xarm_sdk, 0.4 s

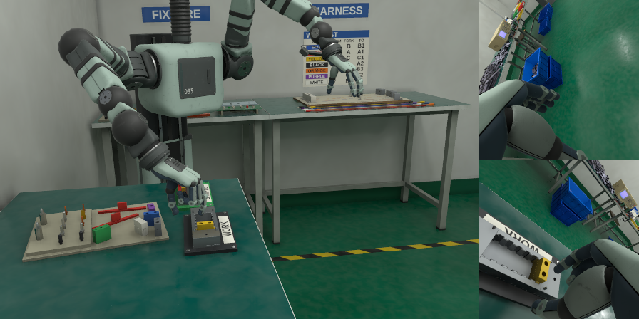R 592 -372 72, 2 3 -100, 80 60 3, 27, tips 13 12 105, 13 66 106, 5 37 62, -8 34 55. L 481 289 236, 0 0 -100, -100 0 0, 81, tips 13 10 103, 18 -89 104, 3 -89 105, -11 -90 102. Base. Camera 1299 -836 416, -73 63 -27, 66 75 -3
right.set_servo_cartesian([592.4, -371.6, 71.8, 178.0, -1.0, 127.2])
right.set_gripper_position(281)
right.move_thumb(12.5, 12.1, 104.7)
right.move_index(12.8, 66.1, 105.7)
right.move_middle(5.3, 36.6, 62.1)
right.move_ring(-8.4, 33.7, 55.4)
left.set_servo_cartesian([481.1, 288.8, 235.7, 179.9, 0.0, -90.0])
left.set_gripper_position(850)
left.move_thumb(12.6, 10.3, 103.3)
left.move_index(17.7, -89.0, 104.3)
left.move_middle(3.4, -89.5, 105.3)
left.move_ring(-10.5, -90.1, 102.1)
base.move(0.0, 0.0, 0.0)

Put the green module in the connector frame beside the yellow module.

right.set_servo_cartesian([556.8, -410.5, 70.9, 178.8, -0.7, 91.2])
right.move_thumb(12.4, 11.7, 104.7)
right.move_index(12.8, 66.3, 105.8)
right.move_middle(5.4, 36.6, 62.2)
right.move_ring(-8.3, 33.7, 55.5)
left.set_servo_cartesian([481.1, 288.8, 235.7, 180.0, 0.0, -90.0])
base.move(0.1, -0.2, 0.0)
